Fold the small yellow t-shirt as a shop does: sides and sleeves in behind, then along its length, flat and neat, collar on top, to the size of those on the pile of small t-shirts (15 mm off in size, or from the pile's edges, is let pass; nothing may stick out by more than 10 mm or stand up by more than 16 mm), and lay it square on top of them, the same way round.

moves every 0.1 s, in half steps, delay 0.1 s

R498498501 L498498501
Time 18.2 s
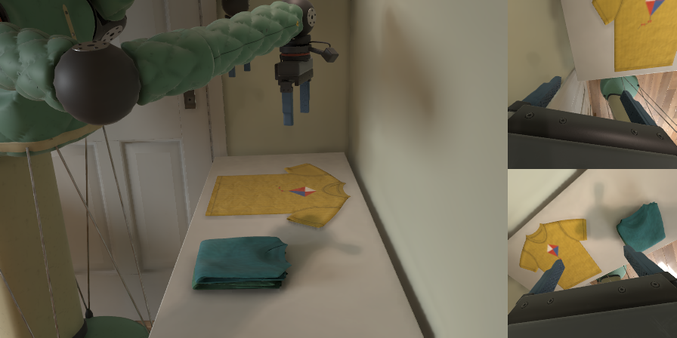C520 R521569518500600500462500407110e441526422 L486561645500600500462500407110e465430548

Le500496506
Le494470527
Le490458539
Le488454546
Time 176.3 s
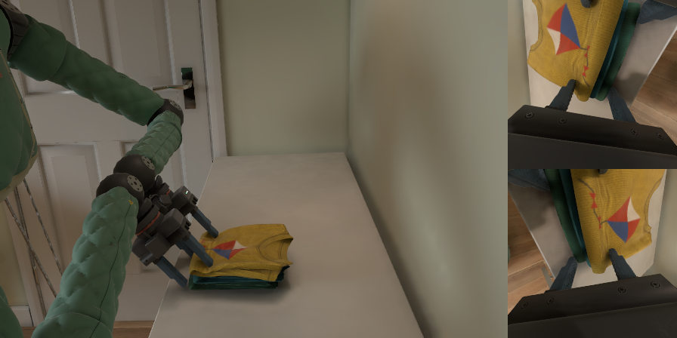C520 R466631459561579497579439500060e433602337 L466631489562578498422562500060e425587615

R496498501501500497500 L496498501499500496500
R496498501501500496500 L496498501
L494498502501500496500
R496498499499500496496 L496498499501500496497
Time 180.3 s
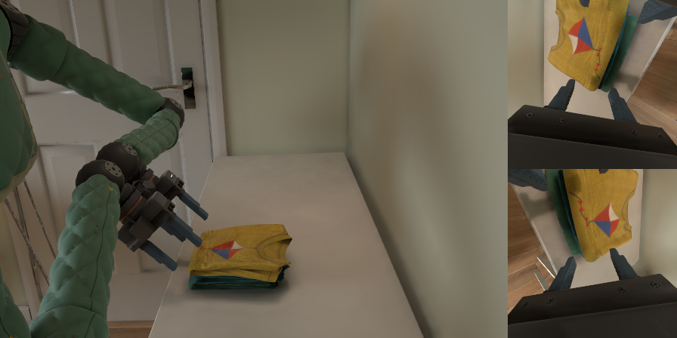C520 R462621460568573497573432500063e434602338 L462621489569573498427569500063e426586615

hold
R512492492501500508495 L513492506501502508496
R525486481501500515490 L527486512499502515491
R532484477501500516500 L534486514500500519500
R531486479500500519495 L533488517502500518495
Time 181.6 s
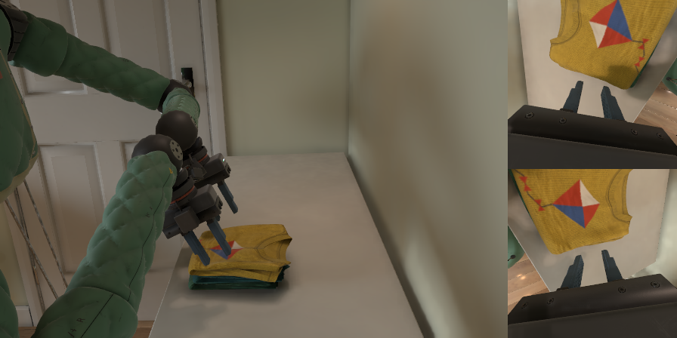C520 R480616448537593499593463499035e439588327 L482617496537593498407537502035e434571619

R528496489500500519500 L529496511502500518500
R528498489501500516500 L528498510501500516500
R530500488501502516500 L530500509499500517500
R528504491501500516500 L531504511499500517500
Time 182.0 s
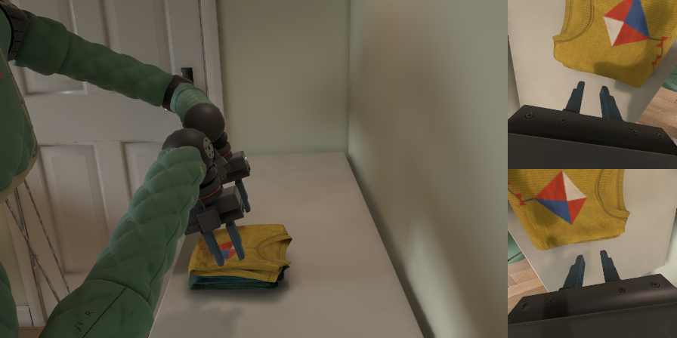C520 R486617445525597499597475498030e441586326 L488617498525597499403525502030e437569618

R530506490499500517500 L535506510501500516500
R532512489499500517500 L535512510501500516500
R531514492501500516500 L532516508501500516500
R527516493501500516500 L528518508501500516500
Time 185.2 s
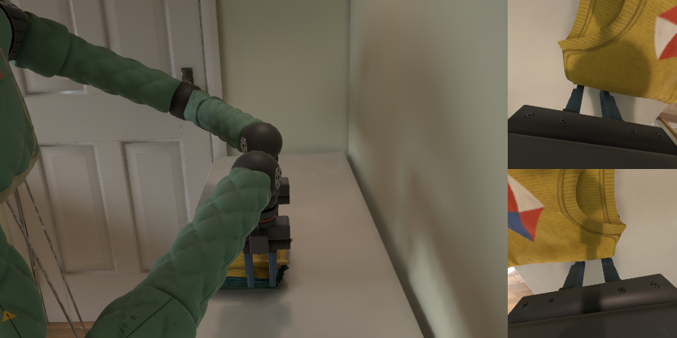C520 R498630447500600500600500498030e445589334 L500630496500600500400500502030e443572608

R497496505 L499496496
R498494507
R498494507 L497496497
R496496508 L497496497
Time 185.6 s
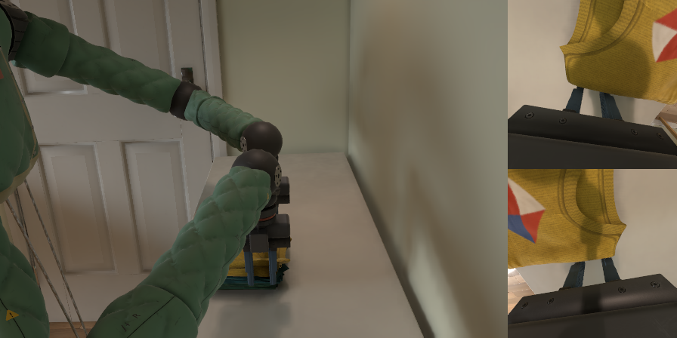C520 R498630448500600500600500498030e446589334 L500630496500600500400500502030e443572608

R496496508
R497494509 L499496496
R497494509 Le507496496
L499496496
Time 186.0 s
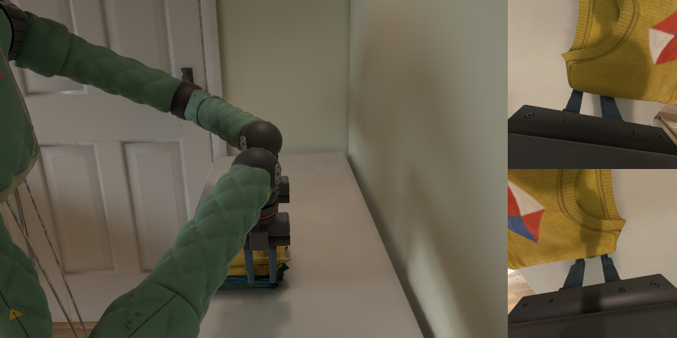C520 R498629449500600499600500498030e446590335 L500629495500600500400500502029e444571607

R497496503
hold
hold
hold
hold
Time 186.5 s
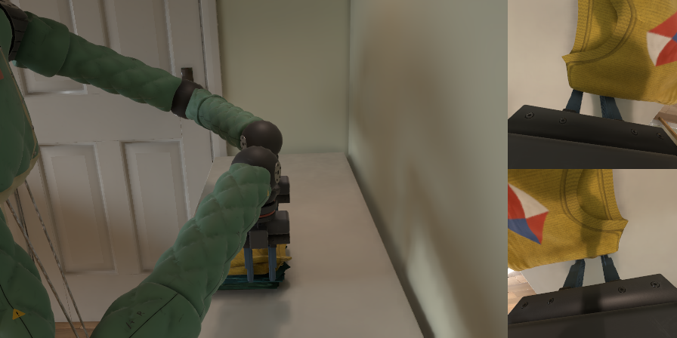C520 R498629449500600500600500498030e447590335 L500629495500600500400500502030e444571607

L497498503
R499498498 L497498505
R499498496 L498498507
R498498494 L498498507
R497498492 L499498509
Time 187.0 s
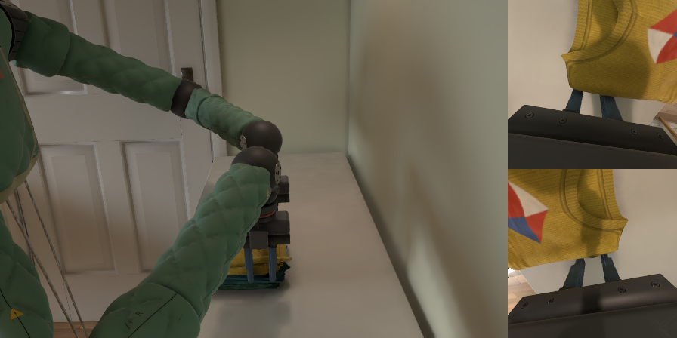C520 R498629448500600500600500498030e446590335 L500629496500600500400500502030e444571608

R497496492 L499498509
R497496492 L499496511
R497498492 L497496511
R497498492 L497498511
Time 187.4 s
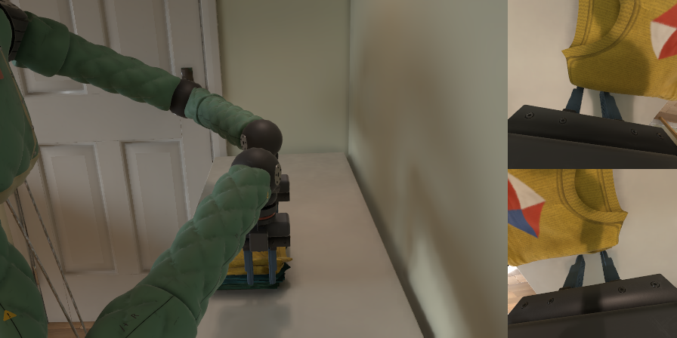C520 R497629446500600500600500498030e445589333 L500629498500600500400500502030e443571610

R497496492 L497498511
R497496491 L498496513
R498496488 L499496515
R498494486 L499494517
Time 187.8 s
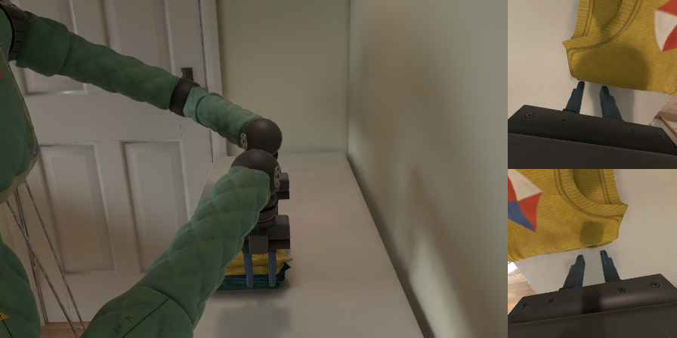C520 R497629444500600500600500498030e444588331 L501629500500600500400500502030e442570612

R497492484 L499494517
R496492482 L498494520
R499492484 L498494520
R499494490 L497494511
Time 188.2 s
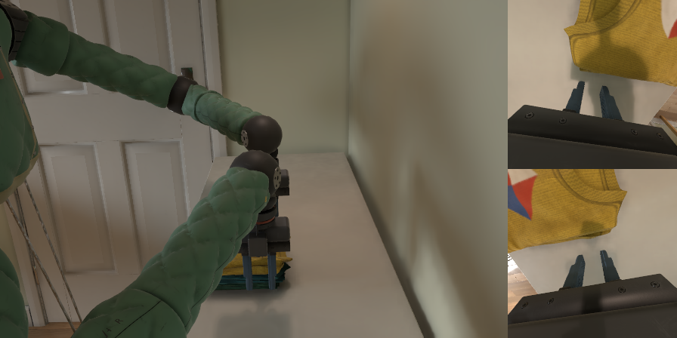C520 R497628440500600500600500498030e442586327 L501628504500600500400500502030e440569614

hold
hold
hold
R496490493504500501510 L498490513494500500510
R494482483510500499520 L495482523487500500520
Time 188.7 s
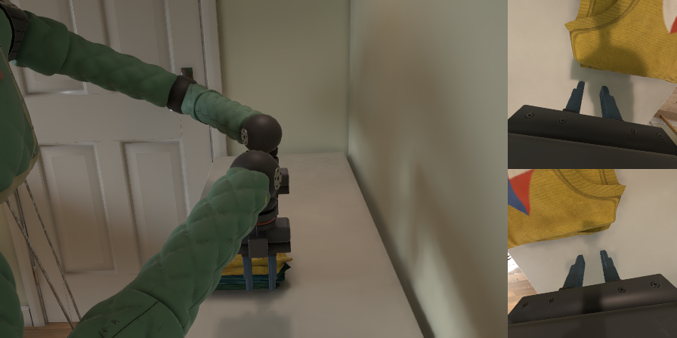C520 R497627439500600501600500498030e441585326 L501627505500600498400500502038e439569616

R493478479512500498500 L492476528485500501500
R491478478513500500524 L493476530485500501510
R489478478513500500500 L492478528485500501500
R490478476513500500508 L491480530485500501509
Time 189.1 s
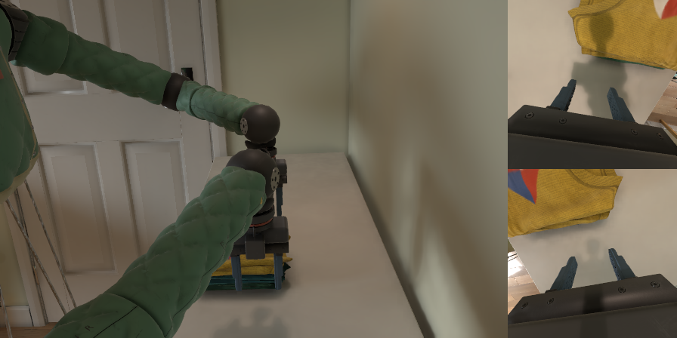C520 R496623434500599511600500498060e436580318 L500623511499599487400500502060e431567624

R488478477515500499500 L490480533485500501500
R484476478516500499509 L489480531483500499508
R481476475516500499500 L485480532481500500500
R477476474516500499508 L484478535479500501508
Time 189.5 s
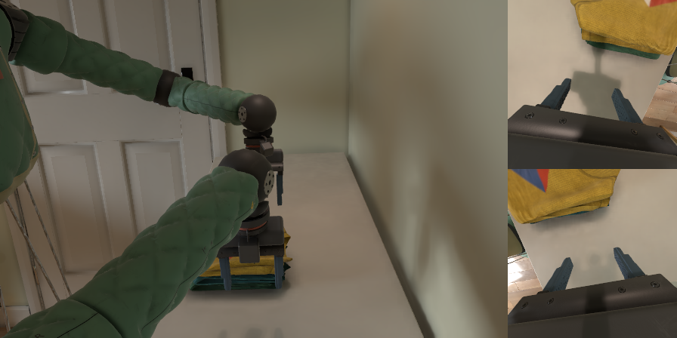C520 R493619429501598521600499498077e428574308 L498619517499597477400500502077e422566632

R474474473517500501500 L481478538479500501500
R472474471517500501508 L479478539481500500509
R468476473516500499500 L478480537482500502500
R465476471516500499509 L477482537480500502508
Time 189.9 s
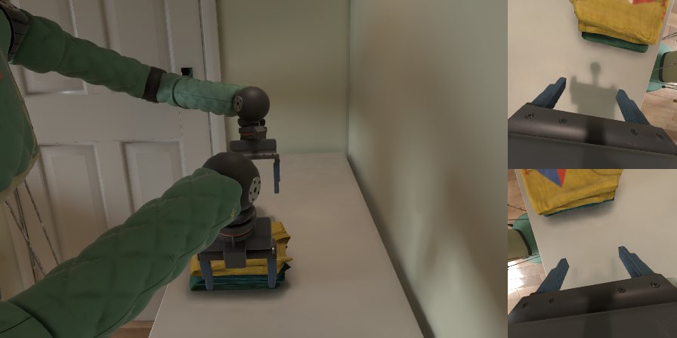C520 R488614423501594533600499498093e417563297 L494615525499593463400500502094e410564641

R463474470517500501500 L473480540481500500500
R462474468517500501508 L471480541481500500508
R458472470516500499500 L470478544479500501500e444478533
R459474471515500499500 L471482541482500502500
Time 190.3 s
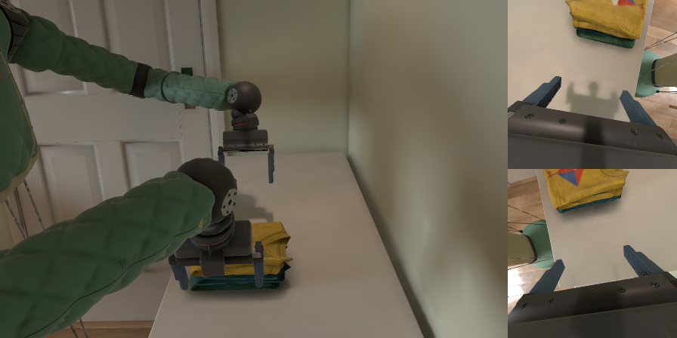C520 R480609416502589545600499498110e406545287 L489611533498586450400499502110e396560649

R473484483511500501500 L483486525489500499500
R491494492504500501500 L492494509
hold
L500500500
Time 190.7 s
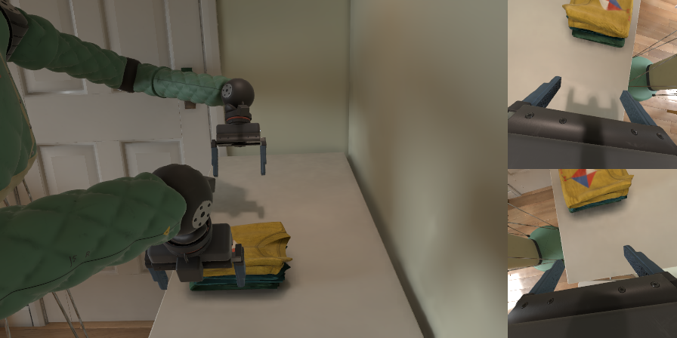C520 R475606413502587550600499498110e403537284 L485609538498583444400500502110e392558652

hold
hold
R494496502
L496498501
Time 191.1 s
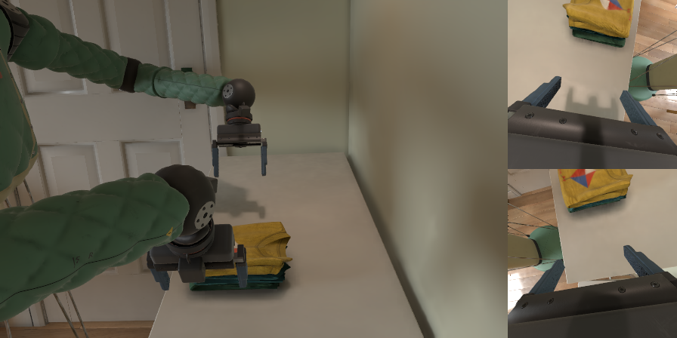C520 R476606413502587550600499498110e403536284 L486609538498583444400499502110e392558652

R496498501
hold
hold
hold
L504498473506500500488
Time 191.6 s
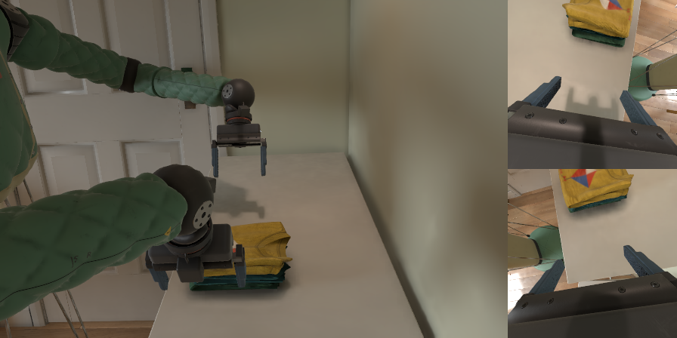C520 R475606413502587550600499498110e403536284 L486609537498583445400499502110e392558652

L513498445515500499475
L518498433517500501500
L517498437516500499486
L515500438518500498500
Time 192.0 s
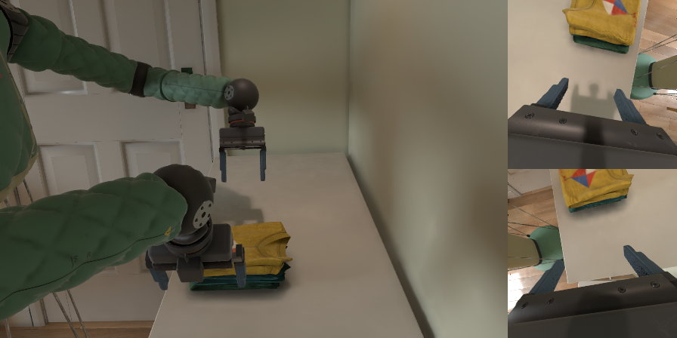C520 R475607413502587550600499498110e403536284 L489610525498589454400499502072e405562644

L515498442518500498488
L513500445516500499500
L514500447516500499492
L515502444517500501500
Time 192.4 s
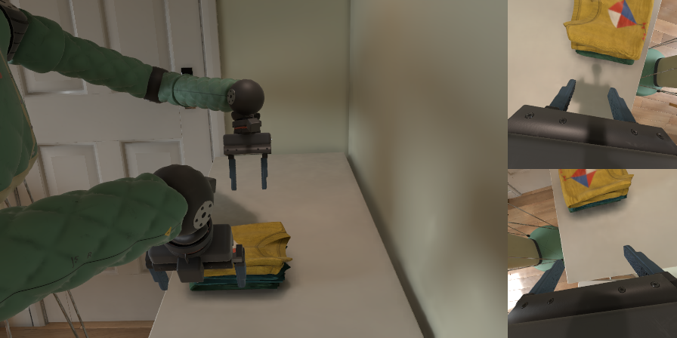C520 R475606413502587550600499498110e403536284 L493610512499594466400499502052e420565634

L518504441519500500493e579504438
L517508442518500498500e575502435
L517510442516500499492
L516514446516500499500
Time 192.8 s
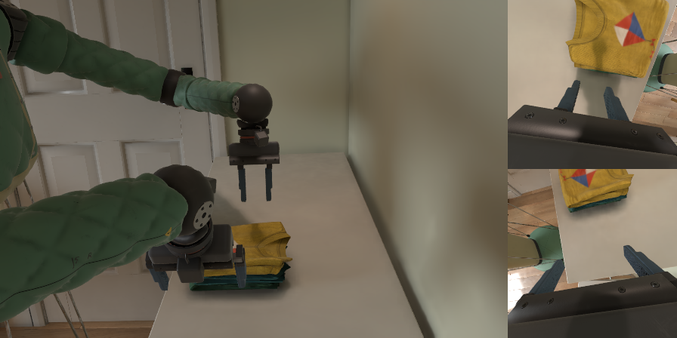C520 R475607413502587550600499498110e403536284 L497612499499598479400499502037e436566621

L514514453516500499493
L510514465516500499500
L505516477516500499500
L501518489
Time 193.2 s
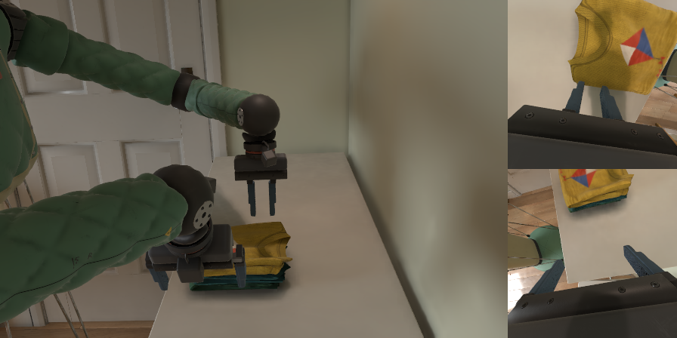C520 R475606413502587550600499498110e403536284 L500616491499600492400499502030e446567609

L497520497
L496522501
L499520503
L500516500
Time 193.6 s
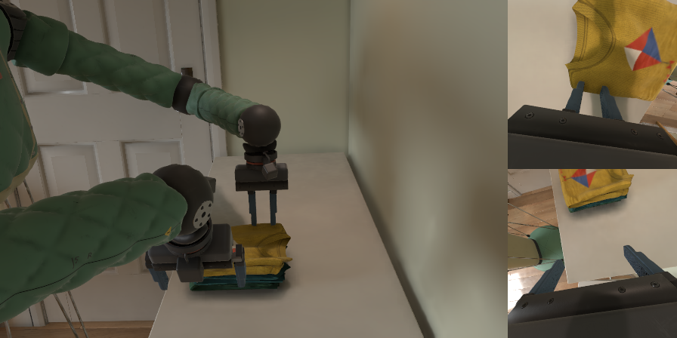C520 R475606413502587550600499498110e403536284 L500621490499600492400500502030e445569608

L498514501
L498514501
L499512503
L496508501
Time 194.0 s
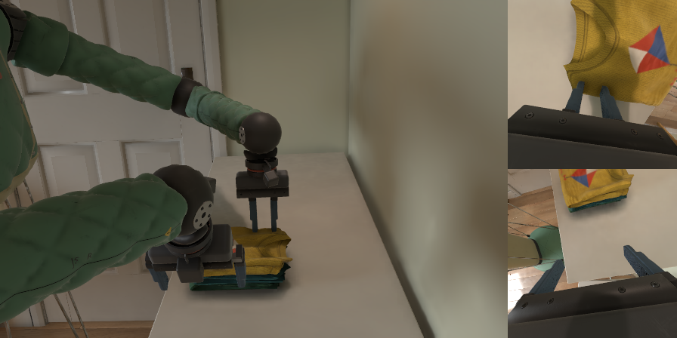C520 R475606413502587550600499498110e403536284 L500625490499600492400500502030e445570608

L496504501
hold
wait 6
L499500503
hold
